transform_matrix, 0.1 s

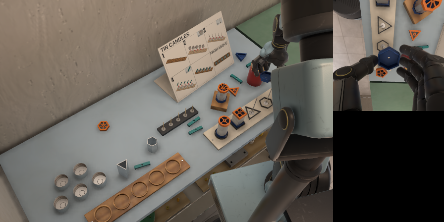R 610 -195 226, 0 0 -100, 93 37 0, 47, tips 0 -35 176, 30 33 178, 0 35 178, -30 33 178. Base. Camera -252 494 1349, 56 -14 -81, -25 -97 0
matrix: -0.371 0.929 -0.001 0.610 0.929 0.371 0.003 -0.195 0.003 0.000 -1.000 0.226; gripper: 0.047; thumb: 0.000 -0.035 0.176; index: 0.030 0.033 0.178; middle: 0.000 0.035 0.178; ring: -0.030 0.033 0.178
base: 0.000 0.000 0.000

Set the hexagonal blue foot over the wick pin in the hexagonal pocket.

matrix: -0.370 0.929 -0.002 0.608 0.929 0.370 -0.001 -0.248 -0.001 -0.002 -1.000 0.216; gripper: 0.032; thumb: 0.000 -0.033 0.175; middle: 0.000 0.031 0.178
